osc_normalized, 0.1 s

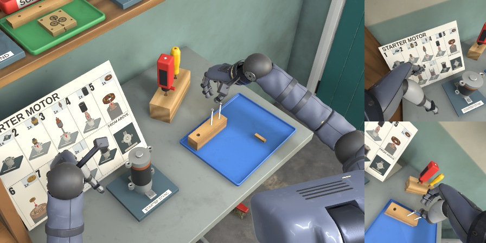R 697 -252 173, 9 3 -100, 96 25 10, 13, tips 15 34 123, 24 62 125, 6 62 125, -10 40 64, -21 39 58. L 595 182 208, 9 -38 -92, -97 -24 0, 96, tips 15 12 123, 21 -106 124, 4 -106 125, -13 -107 122, -28 -104 102. Base. Camera -82 304 1145, 57 -33 -75, -49 -87 1

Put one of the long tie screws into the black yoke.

[0.000, -0.003, -0.027, 0.000, 0.000, 0.000, 0.59, 0.000, 0.000, 0.000, 0.000, 0.000, 0.000, 0.000, 0.000, 0.000, 0.000, 0.000, 0.000, 0.000, 0.000, 0.000, 0.000, 0.000, 0.000, 0.000, 0.000, 0.000, -1.00, 0.000, 0.000, 0.000, 0.000, 0.000, 0.000, 0.000, 0.000, 0.000, 0.000, 0.000, 0.000, 0.000, 0.000, 0.000, 0.000, 0.000, 0.000]
